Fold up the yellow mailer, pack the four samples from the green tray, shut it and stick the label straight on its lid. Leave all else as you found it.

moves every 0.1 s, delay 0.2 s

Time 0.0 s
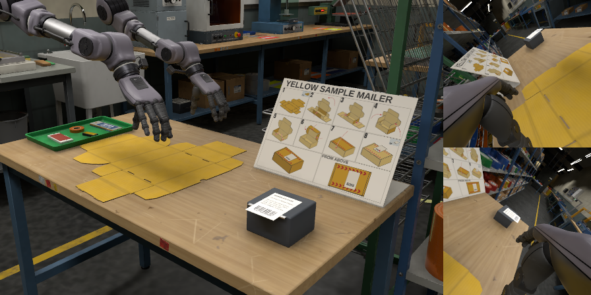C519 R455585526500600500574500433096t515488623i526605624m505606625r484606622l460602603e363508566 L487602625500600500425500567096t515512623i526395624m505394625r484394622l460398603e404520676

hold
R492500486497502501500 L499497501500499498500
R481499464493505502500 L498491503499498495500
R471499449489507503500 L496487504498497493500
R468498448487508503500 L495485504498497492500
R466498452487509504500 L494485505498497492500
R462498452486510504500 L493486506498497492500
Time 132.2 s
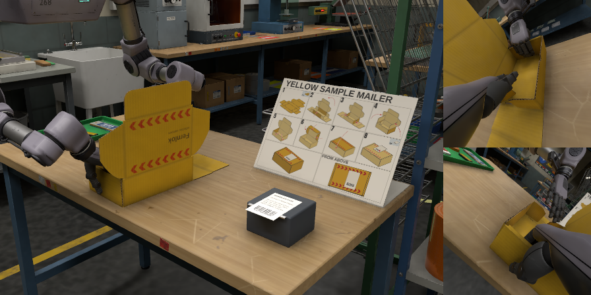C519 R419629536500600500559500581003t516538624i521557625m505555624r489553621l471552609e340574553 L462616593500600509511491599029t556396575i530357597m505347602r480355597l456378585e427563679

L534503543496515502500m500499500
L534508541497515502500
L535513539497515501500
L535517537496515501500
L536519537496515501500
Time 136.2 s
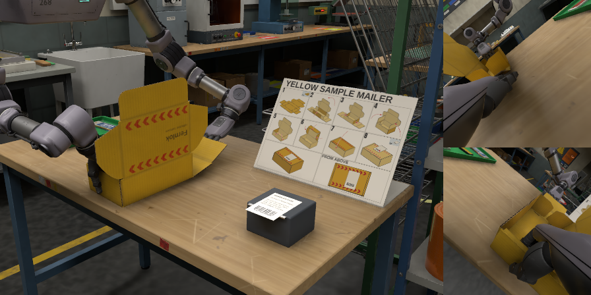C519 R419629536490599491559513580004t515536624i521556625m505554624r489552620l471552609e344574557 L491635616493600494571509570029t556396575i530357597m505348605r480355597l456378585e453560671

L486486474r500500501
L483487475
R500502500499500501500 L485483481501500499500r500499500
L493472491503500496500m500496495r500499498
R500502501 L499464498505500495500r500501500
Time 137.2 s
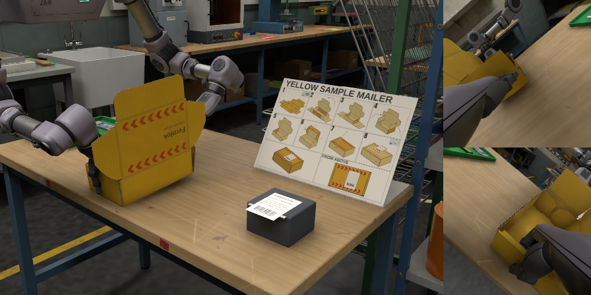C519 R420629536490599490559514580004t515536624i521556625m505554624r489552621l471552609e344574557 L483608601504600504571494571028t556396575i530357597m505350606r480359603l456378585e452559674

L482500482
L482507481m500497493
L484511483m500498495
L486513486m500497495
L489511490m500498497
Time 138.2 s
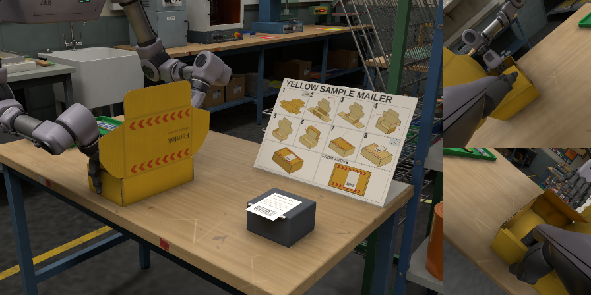C519 R420629536489599489559515580004t515536624i521556625m505554624r489552621l471552609e345574558 L472608590507600507571490570030t556396575i530357597m505345597r480358601l456378585e443567664

Lt518519511i499509510m500508509
Lt521548530i498520518m500517516r501505504l501503504
Lt500576544i497528521m500537524r502519513l502509510
Lt457591540i497527517m500537521r503527516l504517516
Lt445573523m500525512r502524512l504517514
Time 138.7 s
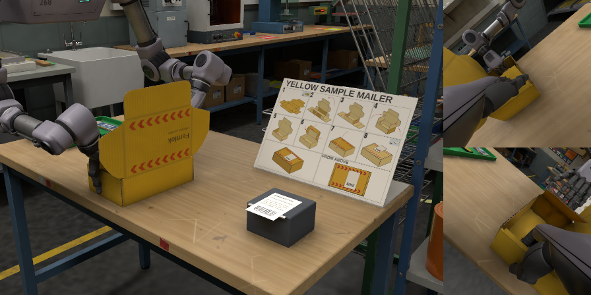C519 R419629536489599489559515580004t515537624i521556625m505554624r489552621l471552609e345574558 L472607590506600507571491570055t576437601i528375614m505359612r481366609l456381589e443567664

Lt457545505i499510505m500517505
Lt481521497m500514502r501508502
Lt489507498m500513502
Lm500507501
Lm500499500
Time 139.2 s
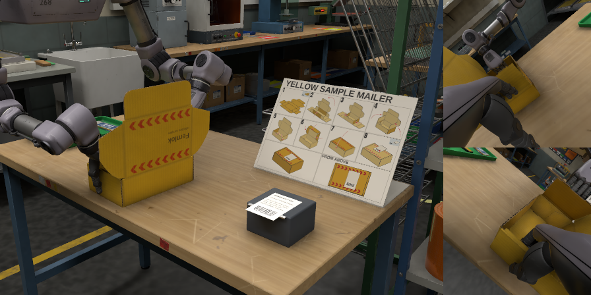C519 R419629536489599489559515580004t515537624i521556625m505554624r489552621l471552609e345574558 L472608590507600507570490570096t521511624i526394624m505395625r484392621l460398603e443567664

Lm500495500
L498495498
L491481491500499500500
L485474484t500498501i500502501m500501500r500503500l500502501
L484487483t500496501m500500499
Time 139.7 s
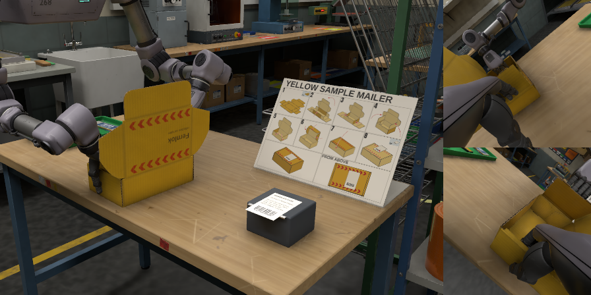C519 R420629536489599489559515580004t515537624i521556625m505554624r489552621l471552609e345574558 L472606590507599507570490570096t515512623i526395624m505395626r484393621l460398603e443567664

L485502484t500488503i500506502m500502500r500505500l501504502
L487511487t500476504i499512503m500506500
L489514489t500477503i499511502m500506500r500505500l501504502
L491515491t501472501i499515502m500507500
L492515493t501484499i500509500m500505500r501506500l501504502
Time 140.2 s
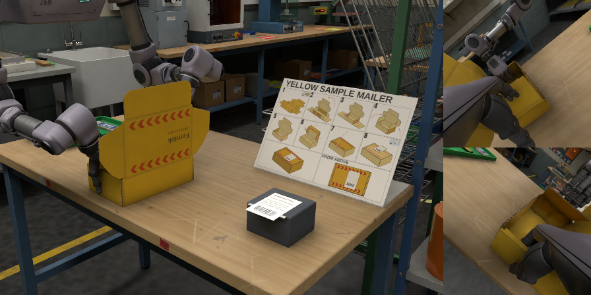C519 R419629536489599489559515580004t515537624i521556625m505554624r489552621l471552609e345574558 L464603582507600507570490571077t515495627i525404627m505401626r484398621l461402605e437571655

Rt504532484r500498499 L493514494t501484497i500509499m500506500
L495514495t499517497i500499497m500505500r501510501l501506503
L496514497t499514498i500501498m500513500r501514500l503513503
L497514497t499513499i500502498m500510500r501513500l502510502
L498513498t500506499i500500499m500505500r500504500l501503500
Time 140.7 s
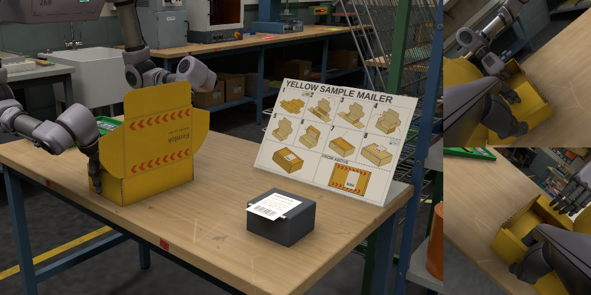C519 R420629536489599489559515580004t515537624i521556625m505554624r489552621l471552609e345574558 L460611578506600507570490571051t516480626i524417626m505411626r485408622l462408608e431572651

L499512499t500506500i500496500m500497500r500497500l499497500
L500511500t500505500m500494500l500499500
L498510499t500501500i500499500m500496500r500499500
L495505496i500501500m500497501l500501500
L494503494t500498500m500501501r500502500l500501500
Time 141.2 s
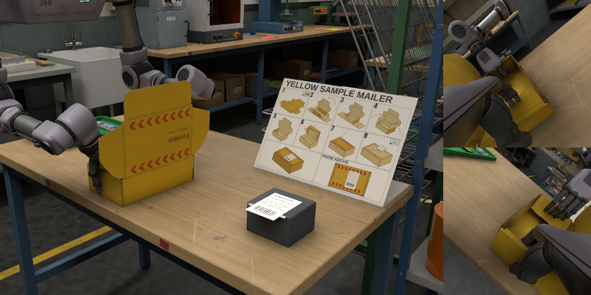C519 R420629536489599489559515580004t515537624i521556625m505554624r489552621l471552609e345574558 L459617577506600507570491571063t515492625i524414626m505416625r486414622l464414609e428573650

L496506496500501500500t500498500i500501500m500500501r500502500l500502500
L499511500499501501500t500491500i500505500m500503500r500505500l501504500
L501513503498501502500t501480498i499511499m500505499
L502513503498502502500t501479497i499511499m500507499r500505500l501504500
L502513503t501490499i500506500m500504500
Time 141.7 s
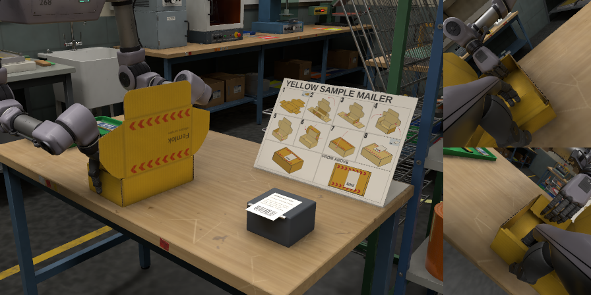C519 R420629536489599489559515580004t515537624i521556625m505554624r489552621l471552609e345574558 L458620575505600506571492570055t515487625i524418625m505416625r486418622l465418609e426573648

L501512501498501501500t501487498i499510499m500506500r500504500l501504500
L500512501498502502500t500487498i499510499m500506500r501506500l501506500
L500512502498502502500t500485497i499509499m500507499r501508500l502507500
L500510501t501483496i500507499m500506499r501507500l501507500
L500509501498501502500t501482495i500506499m500506499r501506500l501506500
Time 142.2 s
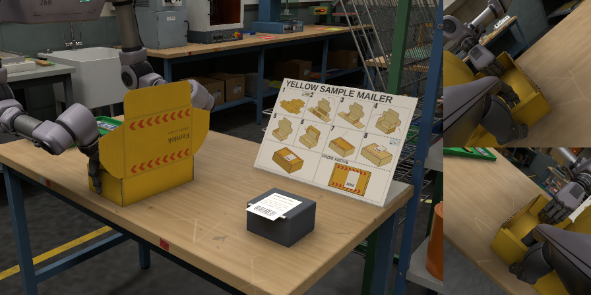C519 R420629536489599489559515580004t515537624i521556625m505554624r489552621l471552609e345574557 L459627577502600502573497568033t515476624i523431624m505426624r487426622l466426609e428573649

L500505500498502502500t502482495i500506499r500504500
L500503501498502502500t502481495i500506499m500504500r500503500l501503500
L500502501t501481495i500507499m500503500r500502500
L500501501t501481494i499509498m500504499r500502500l501502500
L501501502t501480494i499512497m500505499r500503500l501503500
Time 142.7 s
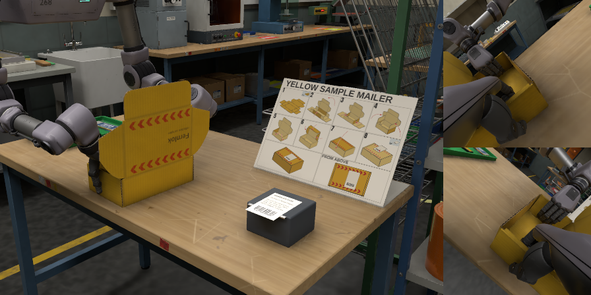C519 R420629536489599489559515580004t515536624i521556625m505554624r489552621l471552609e344574557 L460629577500600500575500566024t515471622i522432624m505432624r487433622l468432609e429573650

L502501503t501479493i499514496m500507498
L503501503t502478493i499515496r500505499
L503501504t502478493i499516496m500509498r500506498l500501500
L503500504t502478492i499517495m500509497l500501500
L503499504t502478492i499518495m500510497r500506498l500502500
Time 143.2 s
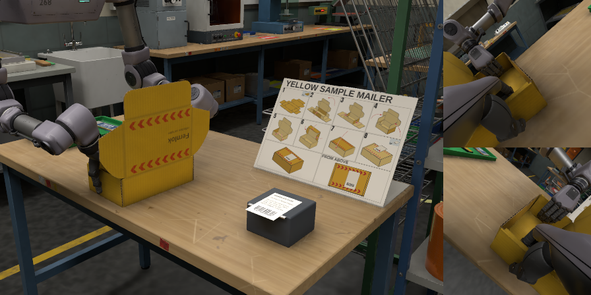C519 R420629536489599489559515580004t515537624i521556625m505554624r489552621l471552609e345574558 L460629578499600499575501566020t515467622i522432625m505433624r488434622l468435609e430573650

L504499503t502478491i499517495m500510497l501503500
L504499503t503479491i499517495
L501499501t503482492i499514495m500505499r500501500l501503500
Lt503482492i499516494m500506498r500501500l501503500
Lm500507498
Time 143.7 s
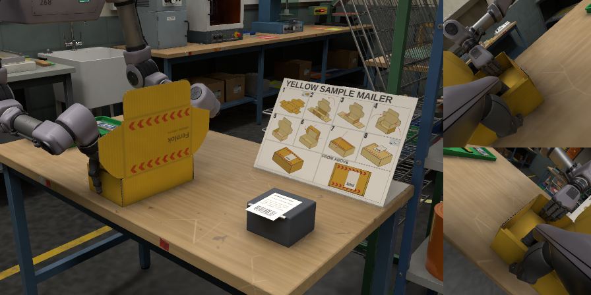C519 R420629536489599489559515580004t515537624i521556625m505554624r489552621l471552609e345574558 L462628580499600500575501566004t515459621i522440624m505440623r488440620l469439609e432572652

Lt503481492r500502500l500502500
L501501501t503480492m500507498l500502500
L501503501i499517494m500508497
L500503500
L500504500t503479491i499518494m500509497r500503499l500502500
L501505501
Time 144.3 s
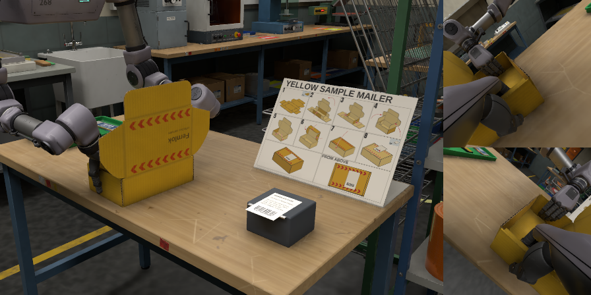C519 R420629536489599489559515580004t515537624i521556625m505554624r489552621l471552609e345574558 L462629580499600499575501566004t515459622i522440624m505441624r488441621l470442610e432572651

L501506501
Lt503478490m500509496l500503499
hold
Rt504533483i499486494m500494497
hold
L500500500500500500500
Lt503479490l499501500
hold
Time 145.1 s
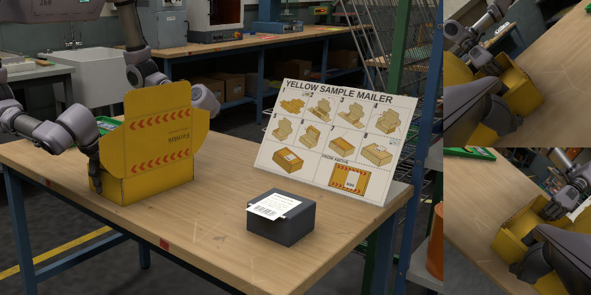C519 R420629536489599489559515580004t515537624i521557625m505555624r489552621l471552609e345574558 L462629579499600499575501566003t515460622i522441625m505441624r488442620l470444609e432572651

Ll499501500
L500500500l499502499
Ll499502499
Li499516493m500509495l499502500
Ll498500500
Lt503481492i499514495m500508496l498500500
Lt501492497i500506498m500503498r500501500l499500500
Lt500501500i500499500m500499500r500499500
hold
Li500499500m500499500r500499500l500499500
Lt500501500m500499500r500498500
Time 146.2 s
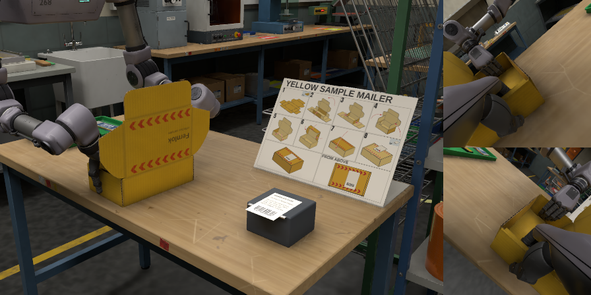C519 R420629536489599489559515580004t515537624i521557625m505555624r489553621l471552609e345574558 L462629579499600499575501566006t515462623i522440625m505441624r488441621l470443609e432572651

Lt500502500i500498500m500498500r500497500l499497500
Lt500508500i501494500m500493500r499494500l499494500
Lt500512501i501491500m500492501r499492501l498489500
Li501493500l498490500
Lt500506501i500497500
